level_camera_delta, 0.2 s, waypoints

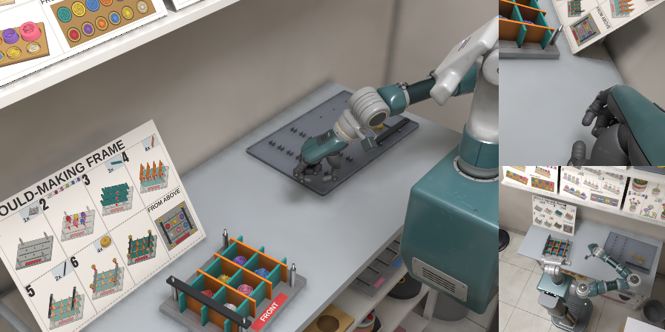R 150 939 1151, -2 100 -1, -100 -2 -7, 11, tips 17 28 106, 17 65 107, 6 43 74, -10 40 66, -21 39 59. Base. Camera 1034, 0 61 79, 100 1 0

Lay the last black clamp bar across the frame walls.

R538503554501516499501t500500500i499500500m500500499r500500500l500500500 B500500500
